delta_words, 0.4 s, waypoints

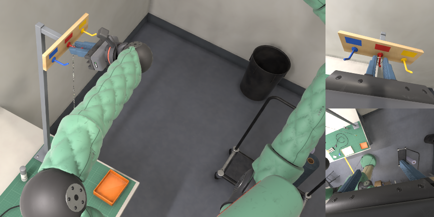R 268 697 1008, 0 100 0, 51 0 86, 110. L -87 886 859, -83 39 40, 44 0 90, 18. Camera 2378, 15 79 60, 98 -19 0

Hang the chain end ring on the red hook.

R right 0 L right 0 tipleft 1 open 26
